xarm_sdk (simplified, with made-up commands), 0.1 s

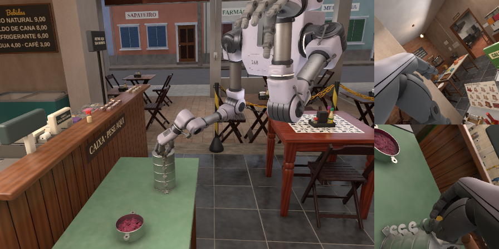R 365 -390 1022, -10 -28 -95, 94 -33 0, 5, tips 17 41 121, 21 55 122, 5 67 125, -12 43 56, -28 40 51. L 566 292 1589, 57 5 -82, -82 -2 -57, 96, tips 15 12 123, 26 -105 124, 5 -106 125, -16 -106 122, -40 -102 103. Base. Camera 1082 676 1601, -60 -74 -31, -77 64 -3
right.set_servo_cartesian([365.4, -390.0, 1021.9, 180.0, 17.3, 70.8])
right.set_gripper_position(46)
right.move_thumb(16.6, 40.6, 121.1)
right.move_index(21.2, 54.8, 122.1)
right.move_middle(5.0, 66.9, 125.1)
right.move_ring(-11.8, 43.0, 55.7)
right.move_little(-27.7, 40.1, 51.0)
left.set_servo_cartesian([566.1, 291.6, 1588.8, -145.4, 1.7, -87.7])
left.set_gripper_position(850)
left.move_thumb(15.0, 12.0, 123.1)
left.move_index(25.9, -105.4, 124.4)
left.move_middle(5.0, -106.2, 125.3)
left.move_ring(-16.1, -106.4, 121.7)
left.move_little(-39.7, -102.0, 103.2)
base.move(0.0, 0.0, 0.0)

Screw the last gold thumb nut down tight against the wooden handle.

right.set_servo_cartesian([364.1, -392.3, 1022.0, 180.2, 17.8, 56.4])
right.set_gripper_position(0)
right.move_thumb(19.6, 64.6, 110.1)
right.move_index(20.6, 49.4, 119.6)
right.move_middle(5.0, 42.9, 114.1)
right.move_ring(-11.7, 43.1, 55.7)
right.move_little(-27.5, 40.1, 50.9)
left.set_servo_cartesian([565.6, 290.8, 1588.4, -145.5, 1.7, -87.7])
base.move(-0.1, 0.0, 0.0)
